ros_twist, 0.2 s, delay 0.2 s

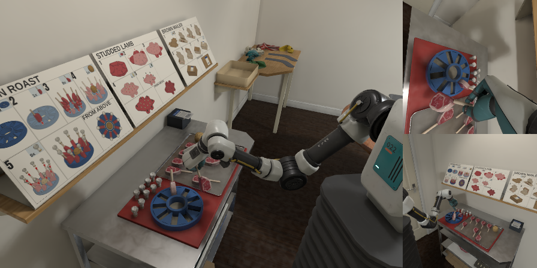R 505 -364 194, -16 -49 -86, 93 21 -29, 0, tips 15 34 125, 17 53 126, 7 44 66, -10 41 59, -22 41 53. Base. Camera 593 443 884, -11 -83 -54, -99 11 3

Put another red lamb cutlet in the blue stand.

twist: {linear: {x: 0.032, y: 0.117, z: 0.001}, angular: {x: -0.01, y: -0.02, z: 1.35}}
gripper: {position: 0.000}
thumb: {thumb_x: 0.000, thumb_y: 0.000, thumb_z: 0.000}
index: {index_x: 0.000, index_y: 0.000, index_z: 0.000}
middle: {middle_x: 0.000, middle_y: 0.000, middle_z: 0.000}
ring: {ring_x: 0.000, ring_y: 0.000, ring_z: 0.000}
little: {little_x: 0.000, little_y: 0.000, little_z: 0.000}
cmd_vel: {linear: {x: 0.000, y: 0.000}, angular: {z: 0.00}}
